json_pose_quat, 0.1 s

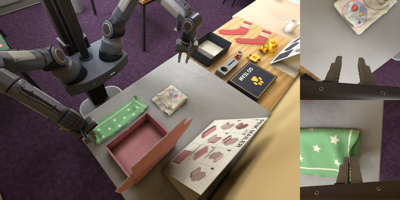R 444 -260 33, 0 18 -98, 0 -98 -18, 2. L 508 343 212, 0 0 -100, -77 -64 0, 31. Base. Camera 867 -265 832, -39 39 -83, 68 73 2
{"right": {"position": [0.444, -0.260, 0.033], "rotation": [0.088, -0.996, -0.001, -0.001], "gripper": 0.002}, "left": {"position": [0.508, 0.343, 0.212], "rotation": [0.002, -0.906, 0.424, 0.002], "gripper": 0.031}, "base": [0.000, 0.000, 0.000]}

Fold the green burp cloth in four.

{"right": {"position": [0.444, -0.263, 0.028], "rotation": [0.086, -0.996, -0.001, 0.000], "gripper": 0.012}}
